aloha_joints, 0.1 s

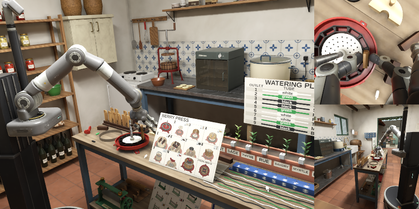R joints -7 48 10 92 13 42 -13, 644 256 124, 2 38 -92, 100 -6 0, 12, tips 0 -20 175, 30 100 175, 0 16 178, -30 99 175. Torso joints 837. Base. Camera 1025 -1343 799, -16 94 -30, 99 14 -8
[-0.127, 0.840, 0.176, 1.606, 0.231, 0.732, -0.228, 0.08, 0.000, -0.020, 0.175, 0.030, 0.100, 0.175, 0.000, 0.016, 0.178, -0.030, 0.099, 0.175, 0.837, 0.000, 0.000, 0.000]

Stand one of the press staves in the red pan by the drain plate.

[-0.127, 0.841, 0.176, 1.605, 0.230, 0.732, -0.227, 0.14, 0.000, -0.024, 0.175, 0.030, 0.118, 0.163, 0.000, 0.021, 0.178, -0.030, 0.118, 0.163, 0.837, 0.000, 0.000, 0.000]
